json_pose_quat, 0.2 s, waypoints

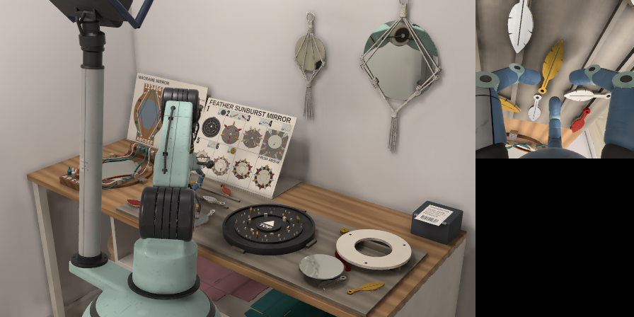R 466 435 60, -1 -1 -100, -98 19 1, 42, tips 0 -29 133, 25 15 133, -25 15 133. Base. Camera -851 -894 950, 71 59 -38, 64 -77 -2
{"arm": {"position": [0.466, 0.435, 0.060], "rotation": [0.006, 0.637, -0.771, 0.000], "gripper": 0.042, "thumb": [0.000, -0.029, 0.133], "index": [0.025, 0.015, 0.133], "middle": [-0.025, 0.015, 0.133]}, "base": [0.000, 0.000, 0.000]}

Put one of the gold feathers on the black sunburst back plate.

{"arm": {"position": [0.466, 0.435, 0.041], "rotation": [0.001, 0.637, -0.771, 0.001]}}
